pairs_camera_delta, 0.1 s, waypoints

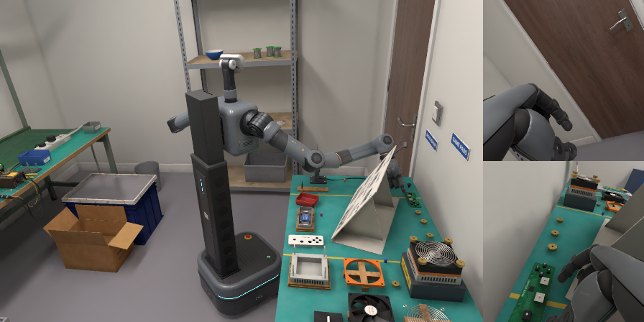R 736 119 1595, 48 83 29, -35 49 -80, 31, tips 17 14 123, 26 79 125, 6 44 75, -13 40 67. L 82 -273 2251, 50 78 39, -84 53 2, 7, tips 16 -29 124, 25 -63 125, 6 -44 75, -13 -40 67. Base. Camera 910, -8 -90 -44

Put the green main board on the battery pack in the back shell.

R: position x=+15 y=+21 z=-9 grip=+1 thumb thumb_x=+0 thumb_y=+0 thumb_z=+0 index index_x=+0 index_y=+0 index_z=+0 middle middle_x=+0 middle_y=+0 middle_z=+0 ring ring_x=+0 ring_y=+0 ring_z=+0 | L: position x=+0 y=+0 z=+0 rotation rx=-0.2 ry=+0.3 rz=+0.4 grip=-1 thumb thumb_x=+0 thumb_y=-1 thumb_z=-1 index index_x=+0 index_y=+1 index_z=+0 middle middle_x=+0 middle_y=+0 middle_z=+0 ring ring_x=+0 ring_y=+0 ring_z=+0 | base forward=+0 left=+0 turn_left=+0.0
